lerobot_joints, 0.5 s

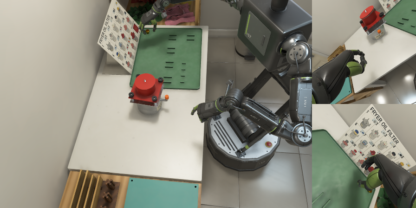R joints -9 65 16 96 56 -62 13, 436 -547 909, 0 -4 -100, 98 -22 1, 43, tips 15 18 124, 24 76 126, 6 76 125, -10 40 66, -22 40 59. L joints 36 50 -37 122 55 -76 17, 439 172 944, -1 0 -100, -82 57 0, 0, tips 33 -78 95, 29 -109 122, 5 -40 64, -10 -38 58, -22 -37 55. Torso joints 446. Base. Camera 823 773 2087, -15 -55 -82, -92 38 -9
{"right_j1.pos": -8.8, "right_j2.pos": 64.8, "right_j3.pos": 15.7, "right_j4.pos": 96.2, "right_j5.pos": 55.9, "right_j6.pos": -61.7, "right_j7.pos": 12.6, "right_grip.pos": 45, "right_thumb_x.pos": 14.6, "right_thumb_y.pos": 18.1, "right_thumb_z.pos": 124.3, "right_index_x.pos": 23.6, "right_index_y.pos": 75.9, "right_index_z.pos": 125.8, "right_middle_x.pos": 6.1, "right_middle_y.pos": 76.2, "right_middle_z.pos": 125.2, "right_ring_x.pos": -9.7, "right_ring_y.pos": 40.4, "right_ring_z.pos": 65.6, "right_little_x.pos": -21.8, "right_little_y.pos": 39.5, "right_little_z.pos": 59.1, "left_j1.pos": 36.5, "left_j2.pos": 49.6, "left_j3.pos": -37.4, "left_j4.pos": 122.5, "left_j5.pos": 54.9, "left_j6.pos": -76.1, "left_j7.pos": 17.0, "left_grip.pos": 0, "left_thumb_x.pos": 32.7, "left_thumb_y.pos": -78.1, "left_thumb_z.pos": 94.6, "left_index_x.pos": 28.8, "left_index_y.pos": -109.3, "left_index_z.pos": 121.5, "left_middle_x.pos": 5.5, "left_middle_y.pos": -40.0, "left_middle_z.pos": 63.6, "left_ring_x.pos": -9.8, "left_ring_y.pos": -38.0, "left_ring_z.pos": 58.4, "left_little_x.pos": -22.3, "left_little_y.pos": -37.4, "left_little_z.pos": 54.7, "t1.pos": 445.6, "forward.pos": 0.0, "left.pos": 0.0, "turn_left.pos": 0.0}

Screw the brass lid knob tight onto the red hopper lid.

{"right_j1.pos": -4.4, "right_j2.pos": 62.5, "right_j3.pos": 15.6, "right_j4.pos": 72.9, "right_j5.pos": 53.3, "right_j6.pos": -54.7, "right_j7.pos": 10.5, "right_grip.pos": 45, "right_thumb_x.pos": 14.7, "right_thumb_y.pos": 18.3, "right_thumb_z.pos": 124.3, "right_index_x.pos": 23.6, "right_index_y.pos": 76.0, "right_index_z.pos": 125.8, "right_middle_x.pos": 6.1, "right_middle_y.pos": 76.2, "right_middle_z.pos": 125.1, "right_ring_x.pos": -9.8, "right_ring_y.pos": 40.4, "right_ring_z.pos": 65.6, "right_little_x.pos": -21.6, "right_little_y.pos": 39.5, "right_little_z.pos": 59.1, "left_j1.pos": 36.5, "left_j2.pos": 49.6, "left_j3.pos": -37.4, "left_j4.pos": 122.5, "left_j5.pos": 54.9, "left_j6.pos": -76.1, "left_j7.pos": 17.0, "left_grip.pos": 0, "left_thumb_x.pos": 32.7, "left_thumb_y.pos": -78.0, "left_thumb_z.pos": 94.6, "left_index_x.pos": 28.8, "left_index_y.pos": -109.5, "left_index_z.pos": 121.5, "left_middle_x.pos": 5.4, "left_middle_y.pos": -40.0, "left_middle_z.pos": 63.5, "left_ring_x.pos": -9.8, "left_ring_y.pos": -38.1, "left_ring_z.pos": 58.2, "left_little_x.pos": -22.0, "left_little_y.pos": -37.6, "left_little_z.pos": 55.0, "t1.pos": 445.6, "forward.pos": 0.0, "left.pos": 0.1, "turn_left.pos": 0.0}
